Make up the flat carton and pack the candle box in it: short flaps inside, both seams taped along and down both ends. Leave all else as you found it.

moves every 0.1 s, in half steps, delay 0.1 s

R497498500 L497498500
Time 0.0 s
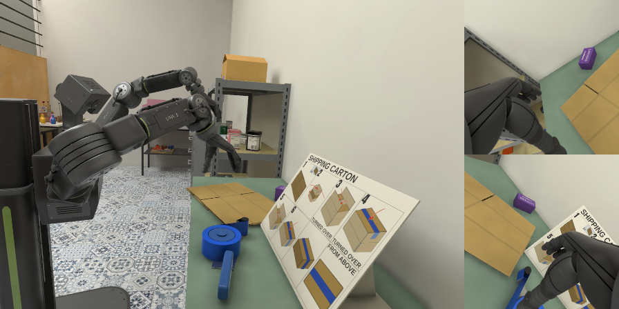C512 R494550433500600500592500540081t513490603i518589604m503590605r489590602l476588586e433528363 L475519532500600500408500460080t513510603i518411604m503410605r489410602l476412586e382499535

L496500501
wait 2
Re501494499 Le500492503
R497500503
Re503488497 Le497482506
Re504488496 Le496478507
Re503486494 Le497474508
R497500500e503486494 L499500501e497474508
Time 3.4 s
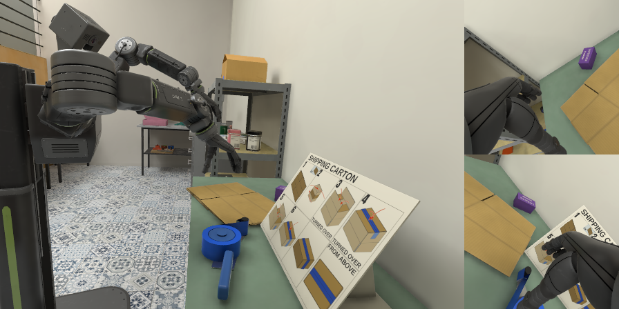C512 R494551433500600500592500540081t513490603i518589604m503590605r489590602l476588586e438497357 L475519532500600500408500460080t513510603i518411604m503410605r489410602l476412586e383451540

Re511458506 Le521462513
Re511458506 Le523464514
Re513456507 Le523464514
Re514454508 Le526466514
Re516452510 Le526466514
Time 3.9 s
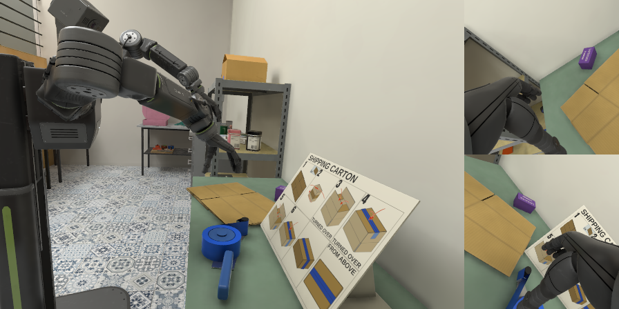C512 R494551434500600500592500540081t513490603i518589604m503590605r489590602l476588586e440489358 L475519532500600500408500460080t513510603i518411604m503410605r489410602l476412586e387443543

Re516452513 Le527466513
Re517452514 Le526468511
Re517454514 Le526470511
Re517454514 Le526472511
Re518454515 Le527472510
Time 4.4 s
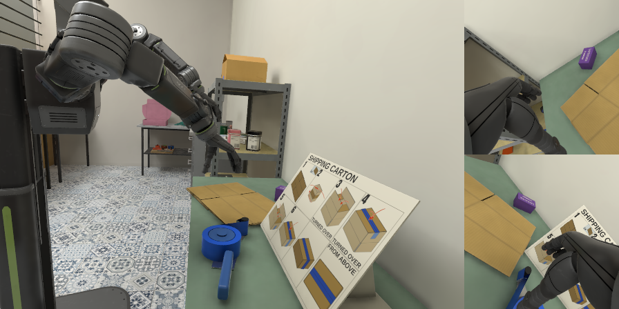C512 R494551433500600500592500540081t513490603i518589604m503590605r489590602l476588586e443479360 L475519532500600500408500460080t513510603i518411604m503410605r489410602l476412586e392436545

Re520454517 Le525472508
Re520456517 Le525474508
Re518462515 Le523478508
R496496501e516468515 Le520482508
Re514472514 Le518486507
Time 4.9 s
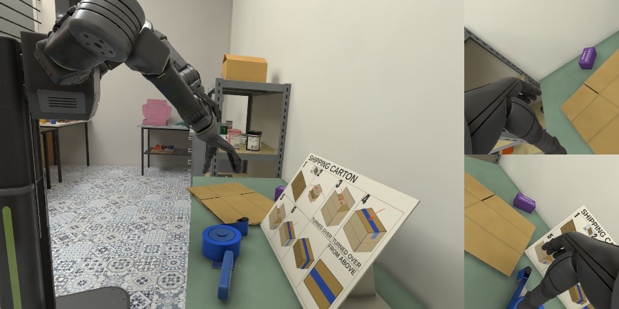C512 R494551434500600500592500540081t513490603i518589604m503590605r489590602l476588586e446471363 L475519532500600500408500460080t513510603i518411604m503410605r489410602l476412586e397431547

Re513476513 L496496501e516488507
Re511478511 Le514488506
Re511482511 Le514490506
hold
Re509486508 Le510494504
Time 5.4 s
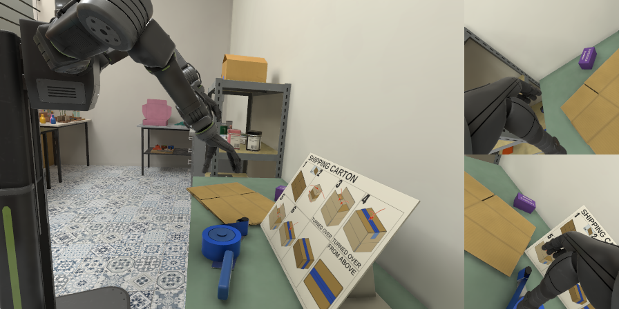C512 R494551434500600500592500540081t513490603i518589604m503590605r489590602l476588586e448466365 L475519532500600500408500460080t513510603i518411604m503410605r489410602l476412586e400428548

L497498500
Re509488508 Le508496503
R497496500
R497496500
hold
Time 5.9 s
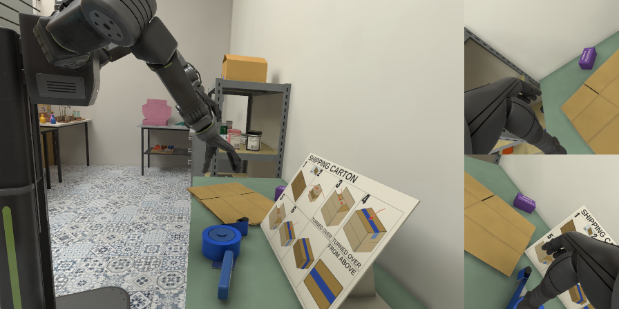C512 R494551434500600500592500540081t513490603i518589604m503590605r489590602l476588586e449464366 L475519532500600500408500460080t513510603i518411604m503410605r489410602l476412586e401426549

hold
B500499498
B499495488
B498488470
B497482453
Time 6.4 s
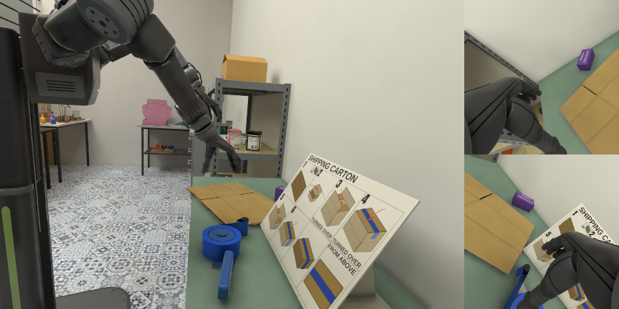C512 R494550430500600500592500538081t513490603i518589604m503590605r489590602l476588586e448464364 L477519529500600500407500462080t513510603i518411604m503410605r489410602l476412586e402426548

B497478444
B497478445
B498482455
B499489472
hold
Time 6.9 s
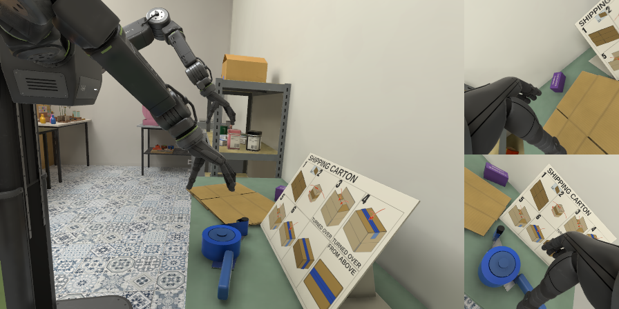C512 R489551393500600501598500521081t513490603i518589604m503590605r489590602l476588586e432464339 L490519493500600501402500479080t513510603i518411604m503410605r489410602l476412586e420426527

hold
hold
hold
hold
hold
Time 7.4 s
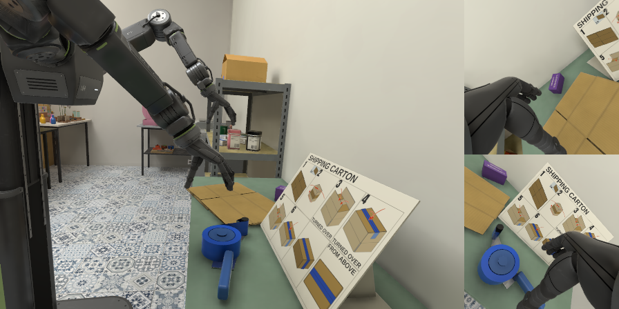C512 R489550394500600500598500520081t513490603i518589604m503590605r489590602l476588586e431464337 L490519495500600500402500480080t513510603i518411604m503410605r489410602l476412586e422426526

hold
hold
hold
Rt503501501i500502499
Rt526517502i501508496m500506499r500502499
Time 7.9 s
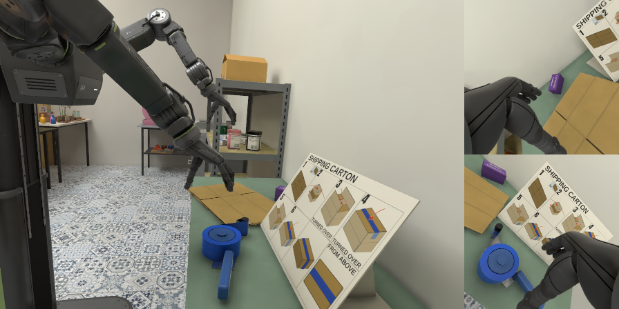C512 R489550394500600500598500520081t513490603i518589604m503590605r489590602l476588586e431464337 L490519494500600500402500480080t513510603i518411604m503410605r489410602l476412586e422426526

Rt547543492i503521488m500515496r499510496l498503498
Rt547567476i504528481m500529489r498517492l495508494
Rt520577461i504525480m500528487r496527483l492513489
Rt493561465i502513488m500520488r497519487l492514486
Rm500510492r498510492l494510490
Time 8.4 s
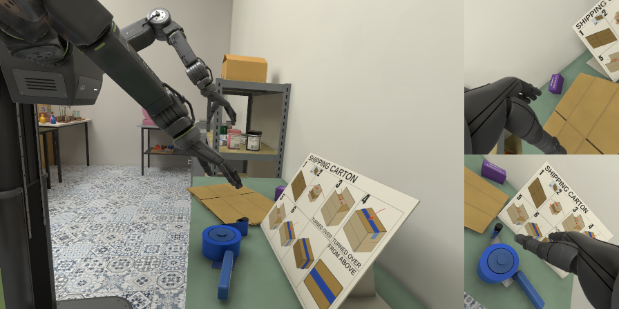C512 R489550393500600500598500520043t566562578i522615588m503619594r487612591l471596580e431464336 L490519494500600500402500480080t513510603i518411604m503410605r489410602l476412586e422426525

Rt486515491i501504496m500507493r499506494
Rt492506496l498503496
Rt495503499 Lt500501500i500499500
Rt497502499i500502497 Lt500505498i500494497m500497498r500499499
Ri500502497 Lt498512493i500487493m500490494r500493497l500497498
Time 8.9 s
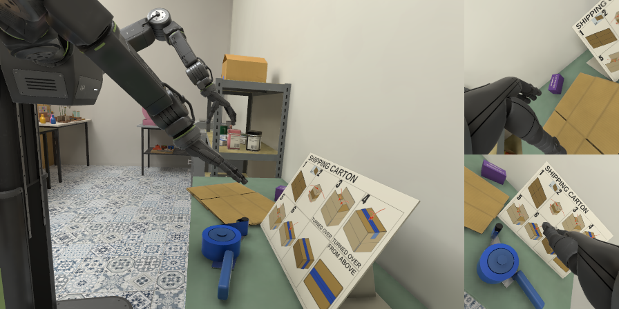C512 R489550393500600500598500520025t548587563i523619583m503628586r485621582l466603572e431464336 L490519494500600500402500480080t513511603i518411604m503410605r489410602l476412586e422426525

Rt499500500 Lt499517490i500482489m500486492r500486492l499491493
Lt499516488i500483488m500485490r500484489l499488490
Lt501511491l498487488
Li500493493m500492493
Li500497496r500495496l499494494
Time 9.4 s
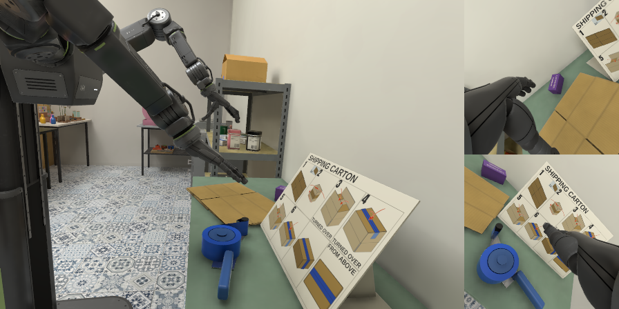C512 R489550393500600500598500520024t546587563i522619584m503628586r485621582l466603572e431464336 L490519494500600500402500480080t512530590i518392593m503393594r489393591l475401577e422426525

Lr500496497l500497496
R489510520501498499500e509514506 L500516506500498500500t500500499l499497496e510520510
R472532560501492496500e524544515 L504548518503494500500e524556530
R455556596501486493500l500501498e537574528 L510582530504490501500e537596548
R445570623503482492500e545594542 L514604540507488501500e538624558
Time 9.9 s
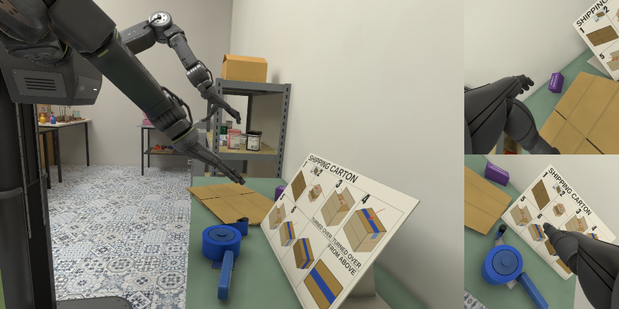C512 R487553398501600500597499522024t546587563i522619583m503629586r485621582l466603572e432466337 L491523495500600501402500478080t512531589i518390590m503390591r489389588l475397572e423429527

R441574633504480490500 L517614542507486501500e534638556
R438576636506480489500l500501499 L516616544507486501500e526644551
R437576637506478489500 L514614542506486500500l500498497e516646544
R436576636507478490500 L513614544506486500500e509646534
R437576637507478490500l500501498 L514614542506486500500
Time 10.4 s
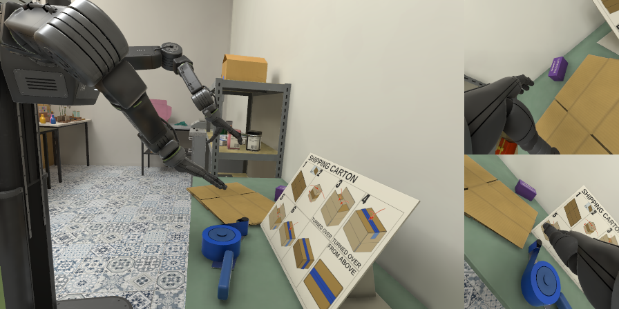C512 R476568424507600503593492535024t546587563i522619583m503629586r485621582l466603572e443483349 L495545503498600505405499470080t513531589i518390590m503390591r489389588l475396572e429455537

R437576637507480490500 L516616544507484501500e499636507
R438578636506480489500 L514616542507484501500e501622490
R438578633506480489500l500501499 L514616542508484500500e501606476
R438576633506480489500 L516612541507486499500
R437576635506480489500e486584625 L516614538507486499500
